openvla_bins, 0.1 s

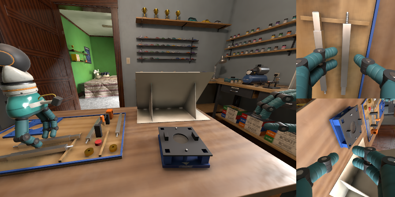R 312 53 256, -75 47 46, -55 -84 -3, 22, tips 0 -20 146, 12 19 146, -12 19 146. L -335 127 316, 5 95 31, 20 29 -94, 27, tips 0 23 145, 12 -22 146, -12 -21 146. Base. Head 19 17. Camera 286, 0 -96 -30

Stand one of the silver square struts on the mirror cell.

128 128 128 128 128 128 44 128 128 128 128 128 128 128 128 128 126 134 130 128 128 128 55 128 128 128 128 128 128 128 128 128 128 128 128 128 128
